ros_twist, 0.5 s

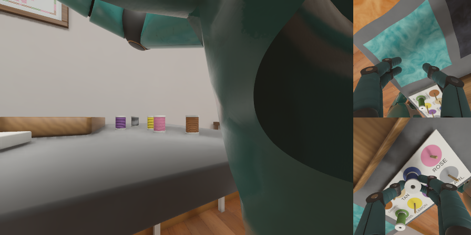R 430 101 69, 0 -1 -100, -88 -48 1, 23, tips 0 -21 145, 12 20 146, -12 19 146. L 549 456 121, 1 -1 -100, 63 -77 1, 43, tips 0 31 145, 12 -30 146, -12 -30 147. Base. Head -43 0. Camera 150 -61 39, 74 -68 0, -68 -74 0

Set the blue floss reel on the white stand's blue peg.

right_twist: {linear: {x: 0.000, y: 0.000, z: -0.021}, angular: {x: 0.00, y: 0.00, z: 0.00}}
right_gripper: {position: 0.008}
right_thumb: {thumb_x: 0.000, thumb_y: 0.000, thumb_z: 0.000}
right_index: {index_x: 0.000, index_y: 0.000, index_z: 0.000}
right_middle: {middle_x: 0.000, middle_y: 0.000, middle_z: 0.000}
left_twist: {linear: {x: 0.000, y: 0.000, z: 0.000}, angular: {x: 0.00, y: 0.00, z: 0.00}}
left_gripper: {position: 0.044}
left_thumb: {thumb_x: 0.000, thumb_y: 0.000, thumb_z: 0.000}
left_index: {index_x: 0.000, index_y: 0.000, index_z: 0.000}
left_middle: {middle_x: 0.000, middle_y: 0.000, middle_z: 0.000}
cmd_vel: {linear: {x: 0.000, y: 0.000}, angular: {z: 0.000}}
head: {pan: 0.00, tilt: 0.00}
